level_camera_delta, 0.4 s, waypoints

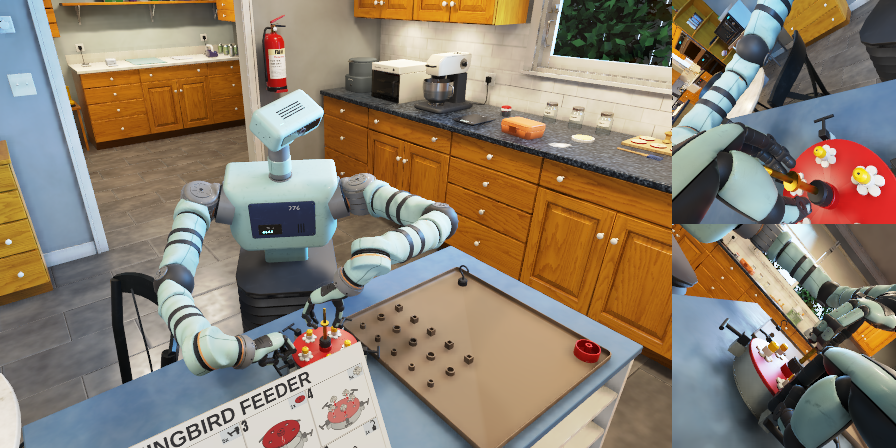R -116 711 754, 36 91 23, 77 -42 49, 0, tips 18 37 68, 15 40 105, 5 37 63. L -29 640 794, 1 100 0, 100 -1 -8, 30, tips 12 -18 104, 20 -60 105, 6 -60 105. Base. Camera 752, 0 45 89, 100 1 0

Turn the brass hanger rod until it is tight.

R501499501t501500500i499500500m500500500 L502499500500399501501t500501500i500500500m500500500 B500500500
